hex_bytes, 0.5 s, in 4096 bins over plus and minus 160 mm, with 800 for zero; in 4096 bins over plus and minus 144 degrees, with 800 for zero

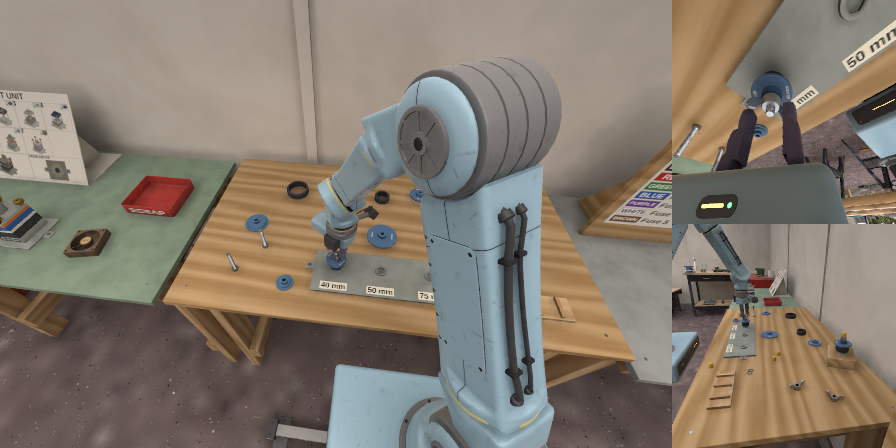R 12 566 397, 0 100 -1, 77 -1 -64, 32. Base. Camera 653, 0 76 66, 100 0 0

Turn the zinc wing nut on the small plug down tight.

7E17F981F8017FF8A98E0800800800
